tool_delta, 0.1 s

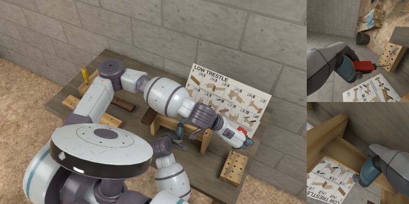R 112 1123 807, 44 -16 88, 7 99 15, 24, tips 23 28 150, 30 80 151, 7 66 151. L 322 986 613, 48 73 48, -70 -1 72, 35, tips 20 -30 153, 29 -85 154, 7 -85 154. Base. Camera 1222, -3 77 64, 100 4 0

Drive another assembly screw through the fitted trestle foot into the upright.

R500499500500500500485t503543486i499484497m500490496 L499500499500500500485t507451479i500533488m500518493
